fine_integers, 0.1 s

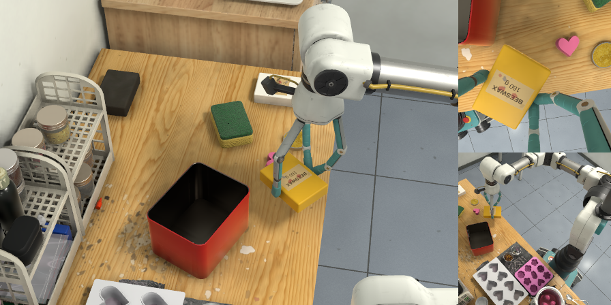R 549 95 91, 0 0 -100, 63 -78 0, 44, tips 0 -77 200, 4 1 200, -4 1 200. Camera -333 237 1081, 68 0 -73, -1 -100 0
54863,9516,9060,-29575,-10512,-64,4441,0,-7750,20003,384,120,19980,-412,117,19974

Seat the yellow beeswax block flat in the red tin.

53820,12740,13482,-29121,-11662,-54,5146,0,-6557,20167,-1364,-795,19193,1338,-749,19188
